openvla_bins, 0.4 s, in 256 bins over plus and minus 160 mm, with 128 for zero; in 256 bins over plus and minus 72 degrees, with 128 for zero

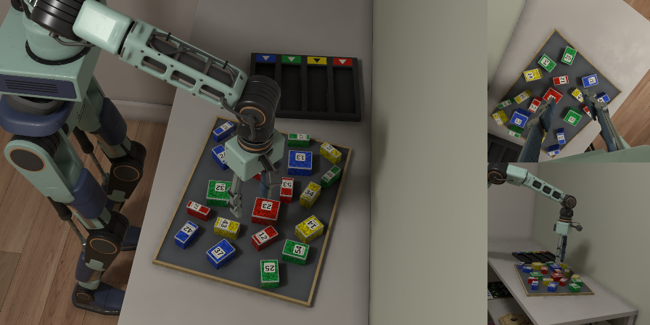R 15 70 1379, -3 61 79, -77 49 -41, 62. Base. Camera 1288, 2 -62 -79

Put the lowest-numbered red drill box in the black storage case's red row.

150 163 161 128 133 135 115 128 128 128
